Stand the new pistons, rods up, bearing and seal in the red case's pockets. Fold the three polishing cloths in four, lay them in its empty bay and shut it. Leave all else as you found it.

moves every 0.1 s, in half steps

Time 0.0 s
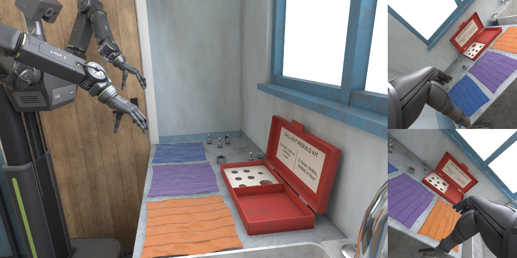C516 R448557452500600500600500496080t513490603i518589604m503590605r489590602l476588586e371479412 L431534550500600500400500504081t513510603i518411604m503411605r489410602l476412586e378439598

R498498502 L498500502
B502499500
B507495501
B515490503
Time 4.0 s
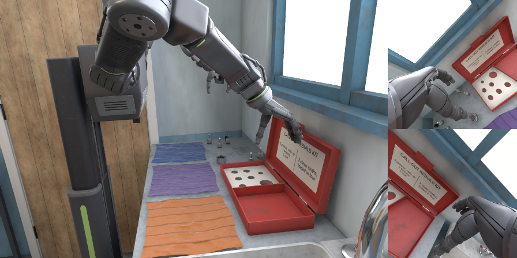C516 R554556412500600500600500510080t513490603i518589604m503590605r489590602l476588586e483479362 L525536507500600500400500491063t513499605i520425606m505422605r491466555l482467551e468440549

L533554526t500497500i500501500m500502500e575558550
L544568530t500487499i500507499m500508499r500500499l501500498e585576562
L550580533t500496500i500502500m500503500r500500501l501500499e588598574
L552584537t500491500i500504500m500505500r501500500e582616580
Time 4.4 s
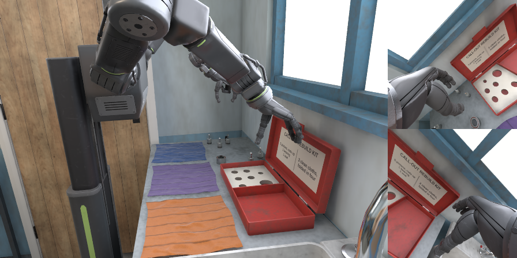C516 R554557412500600500600500510080t513490603i518589604m503590605r489590602l476588586e483479362 L534548512499600500400499491044t513488604i520432605m505430605r492466555l482467550e482452558

L554588539t500503500i500499500m500501500r500500501e572628582
L554588539t500503500m500501500e558634577
L554588539i500499500e546636570
L554588539e533636560
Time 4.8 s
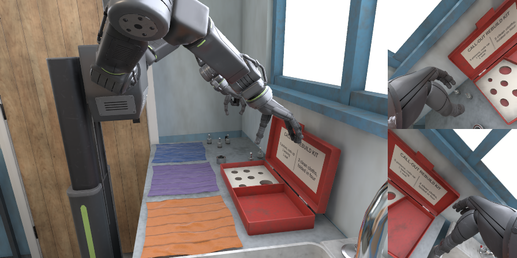C516 R554556412500600500600500510080t513490603i518589604m503590605r489590602l476588586e482479362 L544563518499600500400499491046t513490604i520431605m505431605r492466556l482467550e493474571

L556588539e523634551
L556590539e514630541
L556590539e508626532
L554590537e507608518
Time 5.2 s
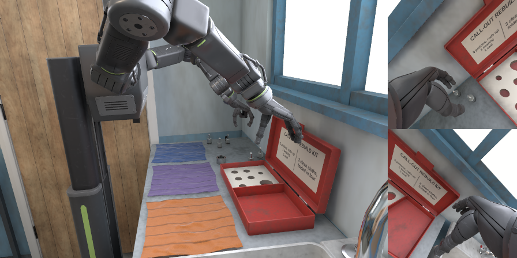C516 R554556412500600500600500510080t513490603i518589604m503590605r489590602l476588586e482479362 L554579524499600500400499491046t513490604i520431605m505431605r492466556l482467550e496495579

L550590531e516586495
L545590522
L539582510
L530572504
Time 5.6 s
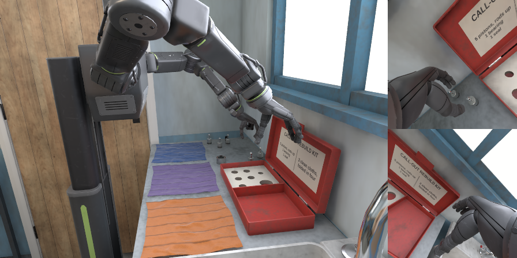C516 R554557412500600500600500510080t513490603i518589604m503590605r489590602l476588586e482479362 L561594528499600500400499490046t513490604i520431605m505431605r492466556l482467550e499508577

L522554501
L516538501
L510522501
hold
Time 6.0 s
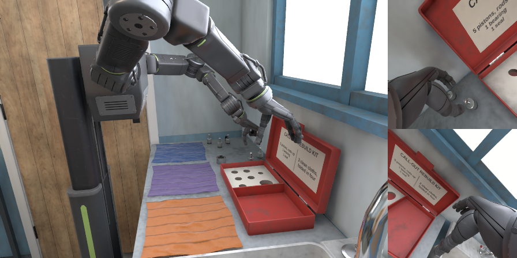C516 R554556412500600500600500510080t513490603i518589604m503590605r489590602l476588586e482479362 L564601528500600500400500491046t513490604i520431605m505431605r492466556l482467550e501514574

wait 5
L496498500
hold
hold
hold
L498498502
hold
hold
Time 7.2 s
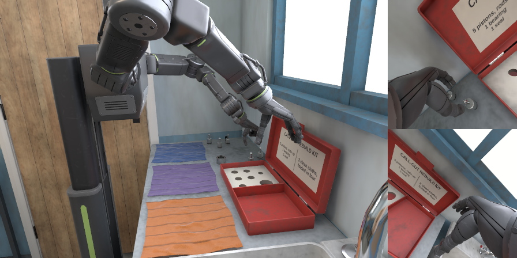C516 R554557412500600500600500510080t513490603i518589604m503590605r489590602l476588586e482479362 L564601528500600500400500491046t513490604i520431605m505431605r492466556l482467550e501514574

hold
hold
L496506502t500496500i500503500m500503500
L494516502t500495500i500502500m500502500
L492532504t501484498i500508500m500507499r500500498l500500499e502520494
